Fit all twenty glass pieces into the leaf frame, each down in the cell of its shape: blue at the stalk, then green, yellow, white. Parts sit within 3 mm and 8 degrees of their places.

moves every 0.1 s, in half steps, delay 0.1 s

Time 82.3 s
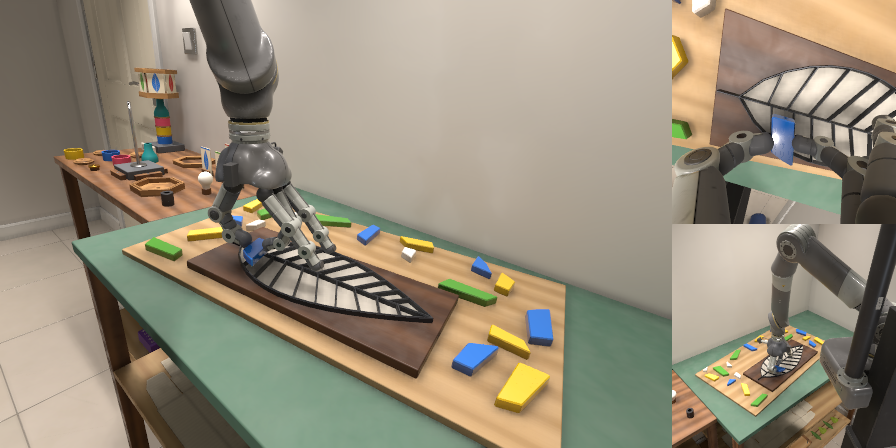C524 R468573381504600499595496469021t500475659i530617663m500520661r470617663e428413370

Ri500508493r500508493
hold
hold
R500504500
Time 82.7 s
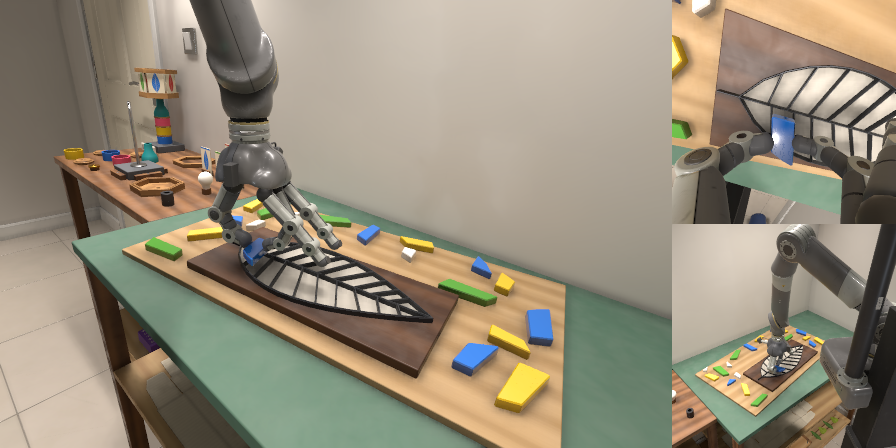C524 R468573381504600499595496469021t500475659i530626656m500520661r470626656e428413370

R500510500
R500516500
R500518500
R500516500
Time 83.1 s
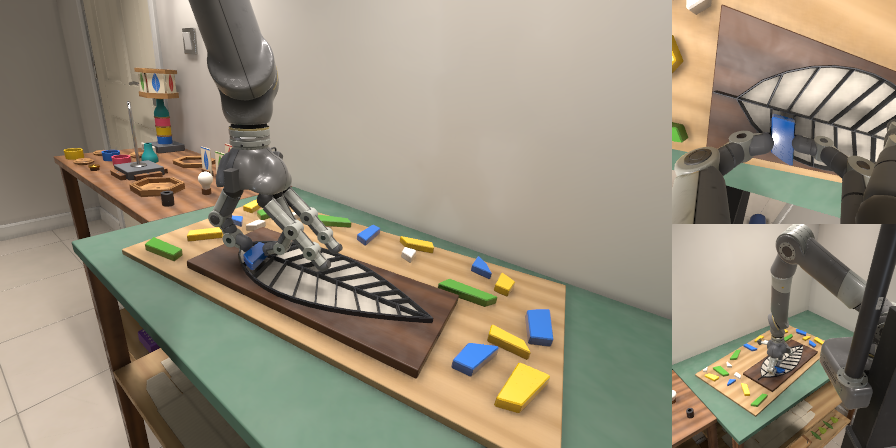C524 R468575381504600499595495469021t500475659i530627655m500520661r470627655e429415371

R499512501
R500510500
R499510499
hold
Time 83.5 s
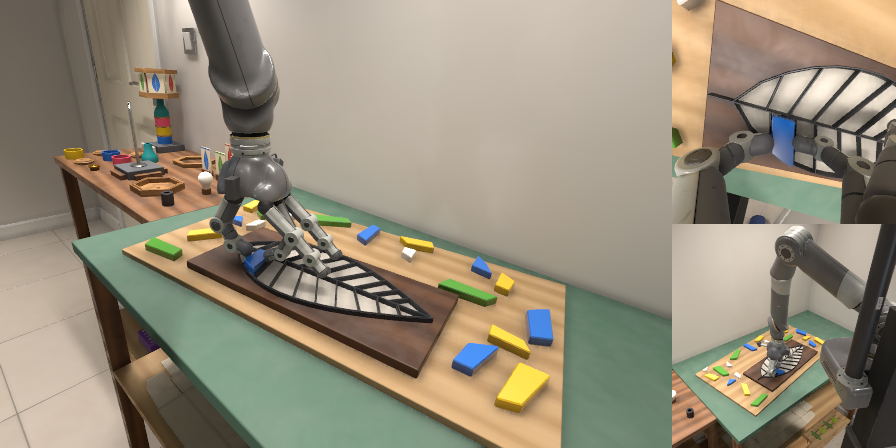C524 R468578382504600499595495469021t500476658i530627655m500520661r470627655e431417372

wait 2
Rt500506497m500489495
Rt500499500m500499500
Rt500498500m500501500
Rt500497500m500503500
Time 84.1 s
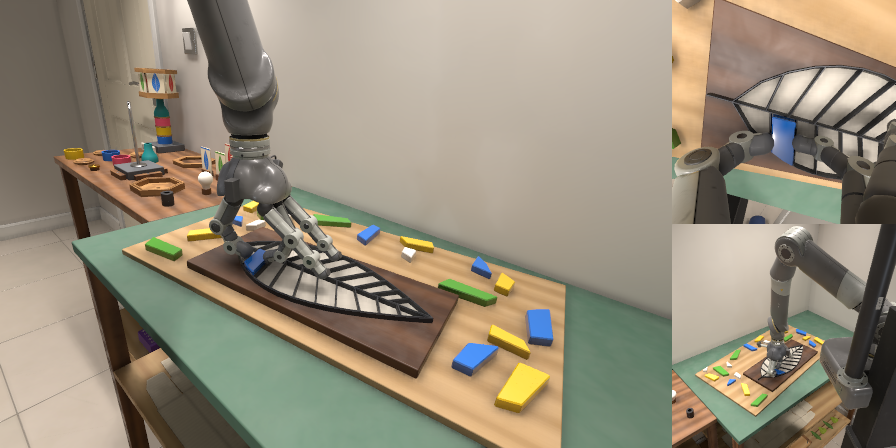C524 R468578382504600499595495469022t500476658i530627655m500520662r470627655e431417372

Rt500497500m500504500
Rt500498500
Rt500499500i500499501m500502499r500499501
Rt500501500
